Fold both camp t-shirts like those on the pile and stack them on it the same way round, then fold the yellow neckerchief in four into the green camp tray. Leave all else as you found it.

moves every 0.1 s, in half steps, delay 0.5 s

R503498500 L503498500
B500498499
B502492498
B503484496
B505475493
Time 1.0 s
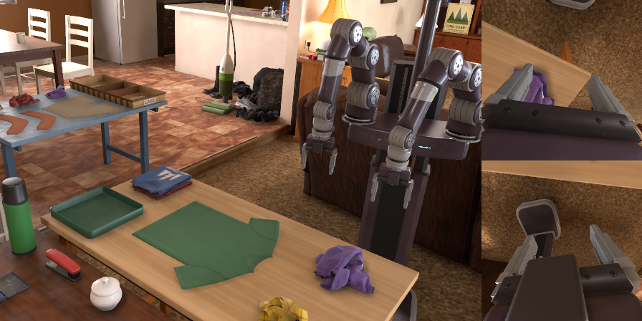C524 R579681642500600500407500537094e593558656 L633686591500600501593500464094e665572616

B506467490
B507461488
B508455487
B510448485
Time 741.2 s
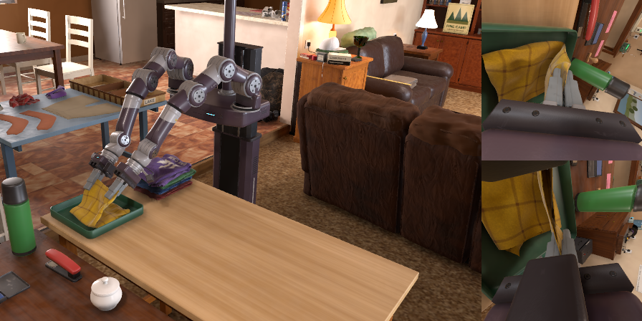C524 R365708633461563433462423449007e407623717 L390709617448562442463422449007e459625684

R509516513505500496500 L511516512505500496500
R509514513505500496500 L509516513505498496500
R508514511506500498500 L509516513505500496500
R508514511 L507514510503500498500
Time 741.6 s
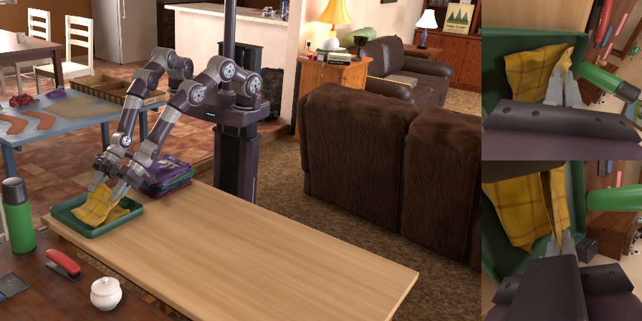C524 R367712636463568436460427446007e407623717 L393713620451567445460426446007e459625684

R506508508502500499500 L506510505
R502500503
hold
R501498502
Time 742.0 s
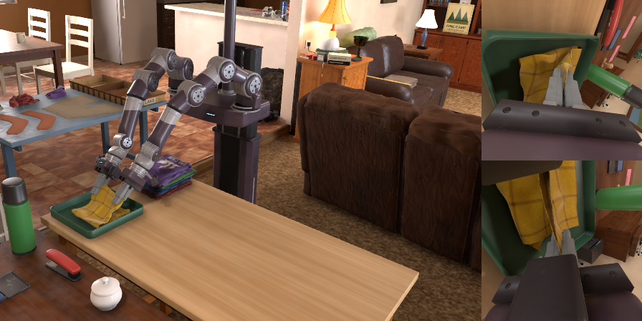C524 R369716638465571439458430443007e407624717 L395717623453571447458429443007e458625684

hold
hold
hold
hold
hold
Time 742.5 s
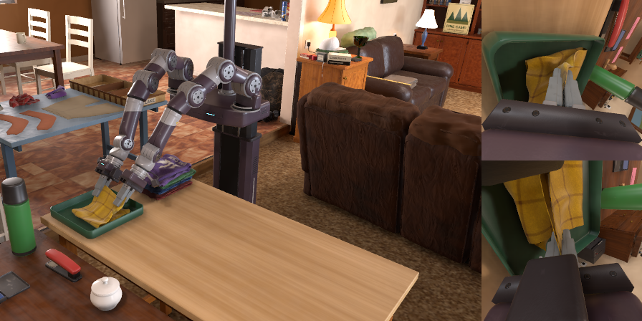C524 R370718639465572440457431442007e408624716 L395719623453572448458430442007e458626684

hold
R495486496498500501500 L496486495498500501500
R489474488495500504500 L490472490495500504500
R488468487494500505500 L489466488494500505500
R490468490492500506500 L489466488495500506500
R491466492492500506500 L492462489495500506500
R492460493494500505500 L494460492494502505500
R496460498494500505500 L495458496492502506500e513492511
R497456500492500506500 L497456500492500506500
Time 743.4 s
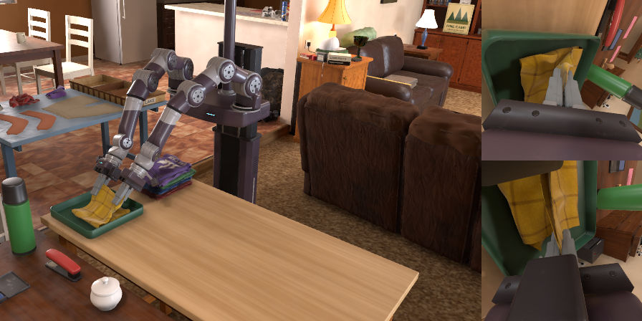C524 R369716638465570439458429443007e407623716 L394717622453570447458429443007e458625684

R500454500490500507500 L498452501490500507500
R500452500489500506500 L497450500490500507500
R498448501489498506500 L497448500492500509500
R498446501490498507500 L498446501493502508500
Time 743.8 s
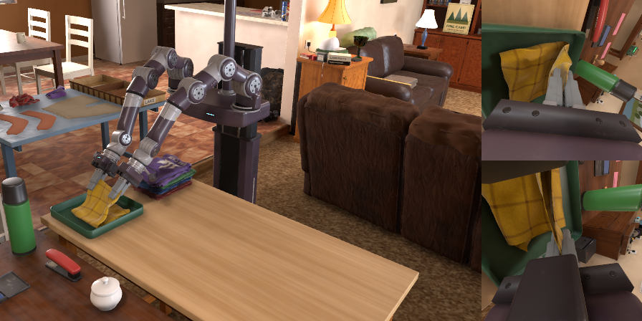C524 R366707635462565435461424447007e408619717 L392708619449565444461424447007e460621685

R498446501490500507500 L497444500490502507500
R498448501492500506500 L498444501490500507500
R500448500492500506500 L500446503492500506500
R501450504494500505500 L500450503494500505500
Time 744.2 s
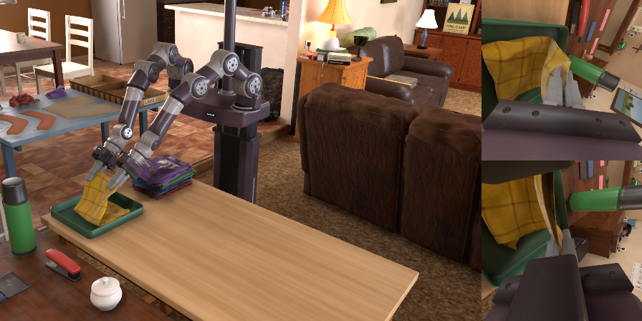C524 R366699635459559431464420452007e408614719 L391699619446559440465420452007e461617687

R503452508495500504500 L504450505495500504500
R506450508495500504500 L506448508497500502500
R509450513495500504500 L509450513497500502500
R510450517497500502500 L510450517495500504500
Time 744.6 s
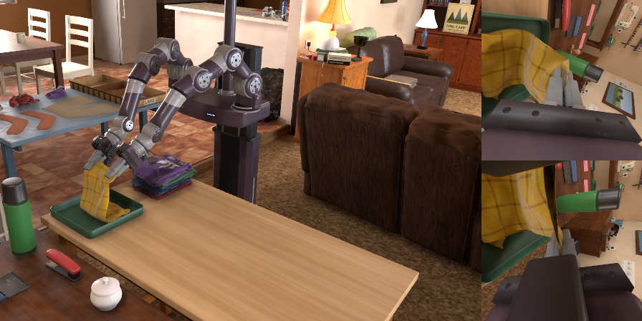C524 R365686635457552426469415458007e409605722 L390686619442551436470414458007e464609690

R510448517497500502500 L511450519495500504500
R513450518495500504500 L513450518497500502500
R514454519495500504500 L514452519497500502500
R514454519497500502500 L514456519497500502500
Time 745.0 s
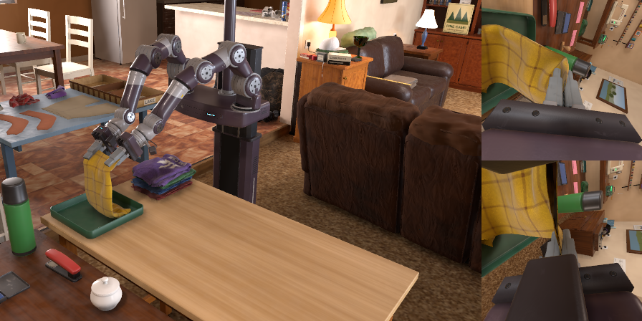C524 R366677636456548424471412461007e410599724 L391677620441548435472412461007e466604692

R514456519497500502500e512472526 L514458519495500504500
R514460519497500502500e513478528 L515460521
R513460521497500502500e513478528 L514460522497500502500
R514462522497500502500e511472522 L514462522e507488510
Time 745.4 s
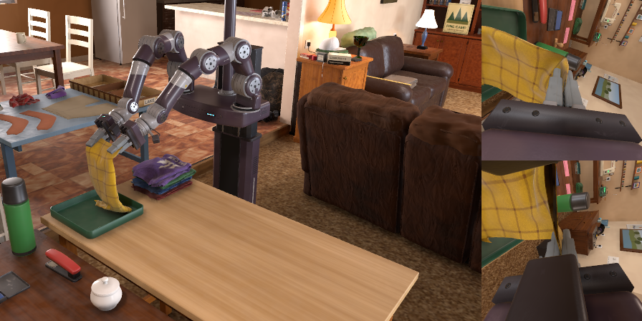C524 R368666640455544423473411464007e413591729 L393666623440545434474411464007e469595696

R515464524 L515464524498500501500
R517464523498500501500 L517462523
R518464524 L518466524498500501500
R518468524498500501500 L516468525
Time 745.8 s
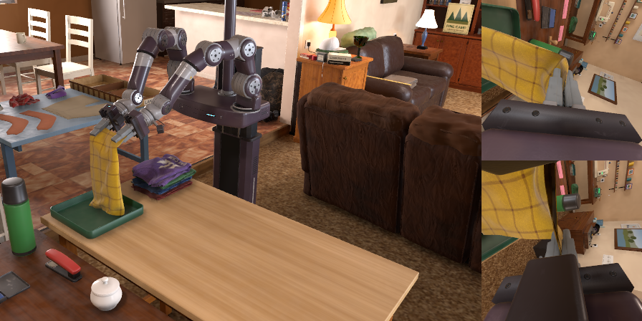C524 R372656645454541421475409467007e417582736 L396656628439541432476409467007e475587701

R518474524 L517472527498500501500
R519480526498500501500 L519480526498500501500
R519488526497500502500 L518488524498500501500
R518494524 L518494524498500501500
